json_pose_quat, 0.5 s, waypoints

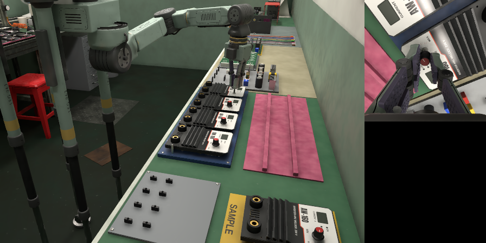R 639 181 879, 0 -1 -100, -86 51 0, 15. Base. Camera 735 -927 1264, -24 86 -45, 96 26 0
{"arm": {"position": [0.639, 0.181, 0.879], "rotation": [0.002, 0.494, -0.870, 0.002], "gripper": 0.015}, "base": [0.000, 0.000, 0.000]}

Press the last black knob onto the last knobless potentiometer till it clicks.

{"arm": {"position": [0.642, 0.179, 0.876], "rotation": [0.044, 0.479, -0.877, -0.026], "gripper": 0.008}}
